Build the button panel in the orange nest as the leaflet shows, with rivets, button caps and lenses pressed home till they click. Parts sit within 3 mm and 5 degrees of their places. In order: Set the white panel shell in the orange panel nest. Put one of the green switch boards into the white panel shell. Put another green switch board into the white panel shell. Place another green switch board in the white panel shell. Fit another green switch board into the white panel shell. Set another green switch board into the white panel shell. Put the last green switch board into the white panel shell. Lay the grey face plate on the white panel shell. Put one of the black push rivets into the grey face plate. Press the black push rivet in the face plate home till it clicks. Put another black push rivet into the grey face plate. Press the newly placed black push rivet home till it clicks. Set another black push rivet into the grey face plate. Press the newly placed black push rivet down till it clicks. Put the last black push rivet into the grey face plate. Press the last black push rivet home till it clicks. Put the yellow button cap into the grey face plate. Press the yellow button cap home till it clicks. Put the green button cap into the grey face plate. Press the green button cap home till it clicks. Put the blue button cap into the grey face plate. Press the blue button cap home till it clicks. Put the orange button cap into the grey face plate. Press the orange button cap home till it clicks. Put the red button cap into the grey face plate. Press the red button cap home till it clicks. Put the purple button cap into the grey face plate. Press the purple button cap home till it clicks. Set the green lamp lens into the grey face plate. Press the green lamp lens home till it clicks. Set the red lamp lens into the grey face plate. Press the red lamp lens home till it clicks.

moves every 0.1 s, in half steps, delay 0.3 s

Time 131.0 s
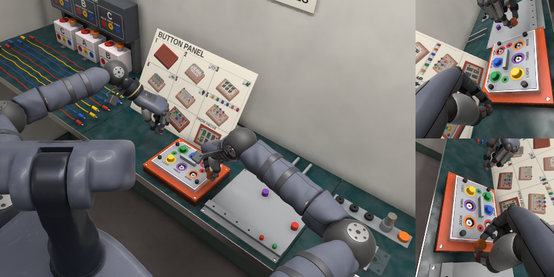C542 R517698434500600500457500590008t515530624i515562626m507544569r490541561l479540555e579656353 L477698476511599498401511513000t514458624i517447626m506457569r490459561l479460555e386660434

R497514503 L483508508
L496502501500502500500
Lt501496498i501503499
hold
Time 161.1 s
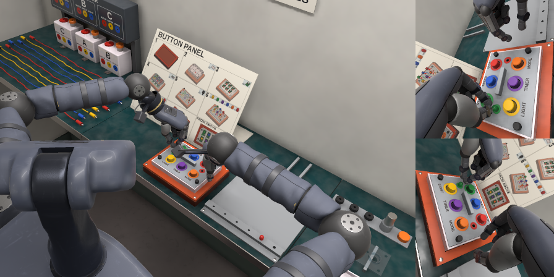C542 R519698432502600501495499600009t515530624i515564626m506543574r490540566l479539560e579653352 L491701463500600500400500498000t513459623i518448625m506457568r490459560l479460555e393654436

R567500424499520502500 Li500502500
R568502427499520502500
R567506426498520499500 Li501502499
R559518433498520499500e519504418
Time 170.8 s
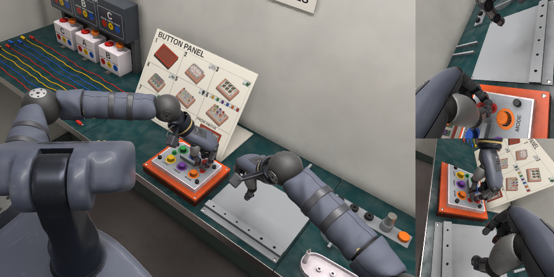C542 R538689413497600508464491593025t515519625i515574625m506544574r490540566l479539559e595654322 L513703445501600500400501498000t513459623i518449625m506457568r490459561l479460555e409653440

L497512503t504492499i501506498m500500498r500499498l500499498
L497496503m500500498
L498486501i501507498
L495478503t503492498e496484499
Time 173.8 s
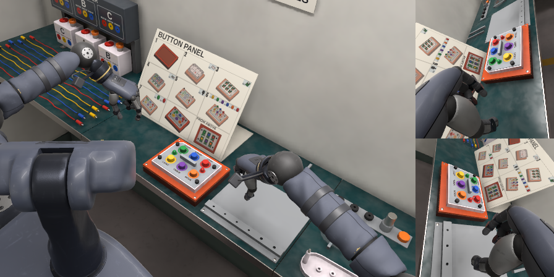C542 R538689413497600508464491593025t515519625i515574625m506544574r490540566l479539559e595653322 L454689481509600499401509515024t515481624i515426626m506457574r490460566l479461559e376655429

done
